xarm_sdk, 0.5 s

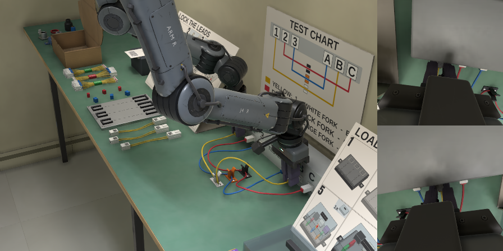R 470 -150 37, 15 2 -99, 10 -100 0, 14. L 448 124 37, 14 2 -99, 9 -100 0, 14. Base. Camera -166 -1064 829, 31 81 -50, 93 -36 0
right.set_servo_cartesian([470.5, -150.0, 37.3, -179.9, -8.4, 5.6])
right.set_gripper_position(126)
left.set_servo_cartesian([448.0, 124.2, 36.9, -179.7, -8.4, 5.4])
left.set_gripper_position(126)
base.move(0.0, 0.0, 0.0)

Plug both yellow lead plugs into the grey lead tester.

right.set_servo_cartesian([491.1, -148.1, 41.8, -179.9, -8.6, 5.6])
right.set_gripper_position(0)
left.set_servo_cartesian([469.2, 126.2, 41.4, -179.8, -8.6, 5.4])
left.set_gripper_position(0)
base.move(-0.1, 0.0, 0.0)
